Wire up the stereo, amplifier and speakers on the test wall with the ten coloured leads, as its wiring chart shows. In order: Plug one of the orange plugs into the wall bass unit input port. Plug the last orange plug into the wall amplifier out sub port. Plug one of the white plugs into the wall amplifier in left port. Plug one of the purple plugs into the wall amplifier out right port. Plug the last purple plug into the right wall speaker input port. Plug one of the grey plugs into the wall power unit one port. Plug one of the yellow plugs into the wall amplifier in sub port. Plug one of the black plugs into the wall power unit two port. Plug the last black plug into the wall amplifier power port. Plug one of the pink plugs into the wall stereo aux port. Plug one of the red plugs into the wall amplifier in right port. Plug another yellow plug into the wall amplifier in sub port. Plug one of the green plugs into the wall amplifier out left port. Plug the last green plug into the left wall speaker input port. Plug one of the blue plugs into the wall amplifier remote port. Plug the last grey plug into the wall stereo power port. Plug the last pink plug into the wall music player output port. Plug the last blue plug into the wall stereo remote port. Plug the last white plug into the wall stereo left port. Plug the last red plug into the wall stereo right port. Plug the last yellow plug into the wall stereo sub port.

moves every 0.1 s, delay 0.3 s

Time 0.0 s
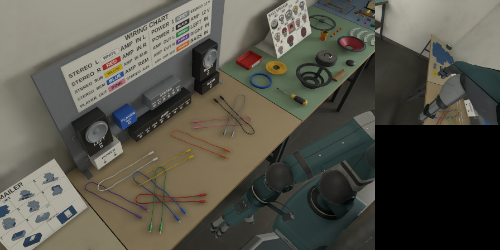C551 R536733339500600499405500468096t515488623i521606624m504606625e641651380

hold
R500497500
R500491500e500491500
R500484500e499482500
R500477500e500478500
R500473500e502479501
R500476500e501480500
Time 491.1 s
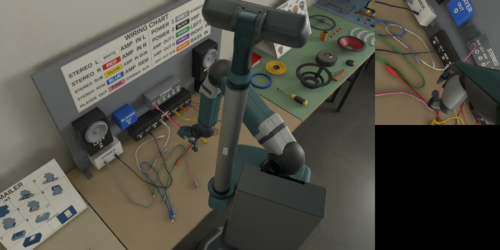C551 R499815483510597521416497554010t517529606i518565608m507544574e530677448

R487513510500500500500
R491509507
R495505505
R497503503
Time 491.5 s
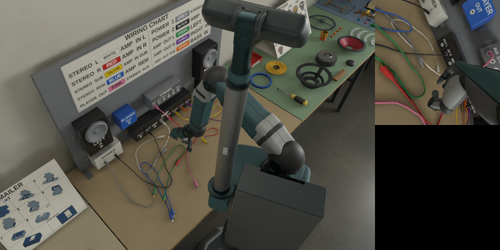C551 R490821488513596524411501546010t517529606i518565608m507544574e526684449

hold
hold
R500500500
hold
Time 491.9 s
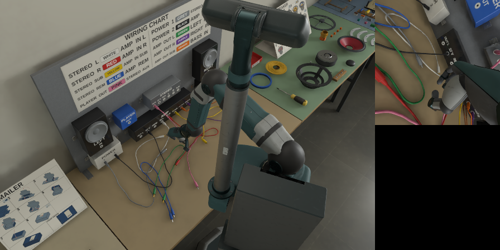C551 R488824490513596524411501546010t517529606i518565608m507544574e525688450

hold
R498508495500500501500
R496516491499500501500
R496519492
R497518495
R498515497
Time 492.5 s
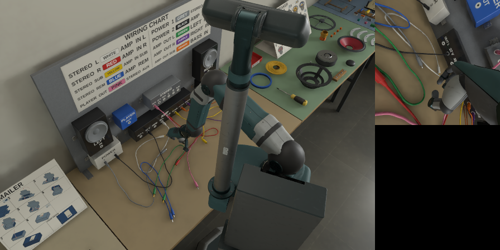C551 R487826490513596524411500546010t517529606i518565608m507544574e524689449

R499511498500500500500t501505500i501494499
R500505499
Rt500504500i500495500
Rt500502500i500496501
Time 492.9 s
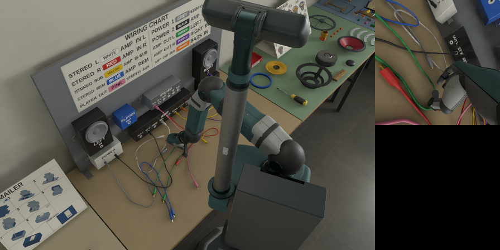C551 R486834487512597523411500545010t517529606i518565608m507544574e522696450

Ri500496501
Rt500502500i500496501
Rt500503500i501496501
Rt500503500i501496500
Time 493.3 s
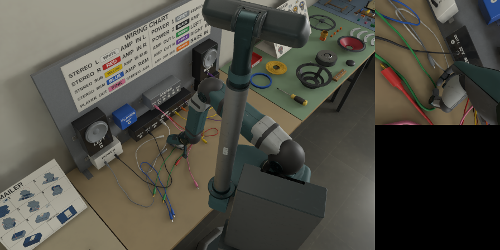C551 R485835487512597523411500545003t518534606i518559607m507544574e522697450

Rt500503500i501496500
Rt500503500i500496500
Rt500504500i500496500
R502496501t500504500
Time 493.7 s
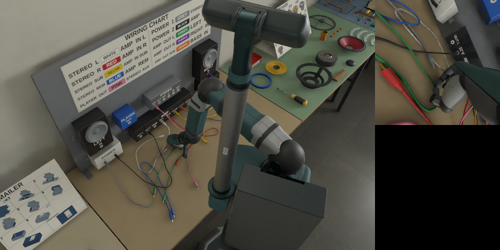C551 R485834487512597523411500545000t518536606i519554607m507544574e522697450

R503489503t500500499i500500501
R504480505500500499500t501503497i501497498
R504473505500499498500t501505497i501495497m500500497
R504465506501497496500t501505498i501496498
